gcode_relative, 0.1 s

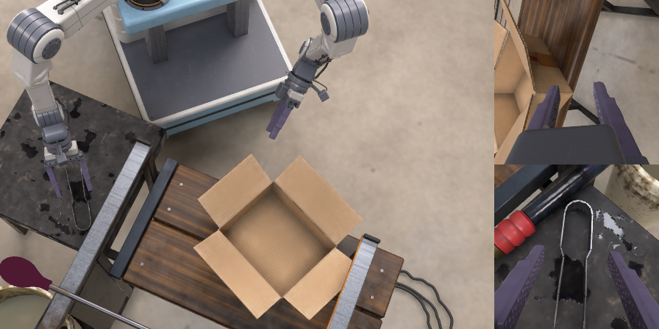R 606 -531 81, 57 -7 -82, -12 -99 0, 69. L 645 23 102, 46 -63 -63, -71 16 -68, 36. Camera 1232 -368 1802, -29 16 -94, 37 93 5

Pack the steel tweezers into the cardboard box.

T1 G91 G1 X5.1 Y-1.0 Z-10.0 A0.2 B0.5 C-0.6 S66.1
